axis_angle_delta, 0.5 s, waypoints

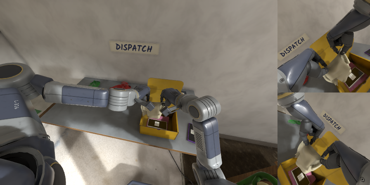R 492 -50 283, 29 16 -94, 84 43 34, 0, tips 16 41 124, 16 56 125, 7 45 63, -10 42 56, -22 42 51. L 492 35 285, 29 -21 -94, -90 29 -34, 0, tips 16 -34 124, 17 -50 125, 6 -45 63, -10 -43 56, -22 -42 51. Base. Head 10 42. Camera 116 15 683, 73 13 -67, 17 -98 0

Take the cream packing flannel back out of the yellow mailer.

right position: -3.0 18.5 -6.8; rotation: -0.08 0.65 0.76 7.7; thumb: 0.1 1.0 -0.3; index: 0.1 -1.0 -0.3; middle: 0.0 0.0 0.0; ring: 0.0 0.0 0.0; little: 0.1 -0.1 0.0
left position: -4.0 18.5 -6.9; rotation: -0.08 0.68 0.73 7.8; thumb: 0.1 -1.3 -0.4; index: 0.3 1.3 -0.5; middle: 0.0 0.0 0.0; ring: 0.0 0.0 0.0; little: 0.1 0.1 0.0
base: 0.0 0.0 0.0
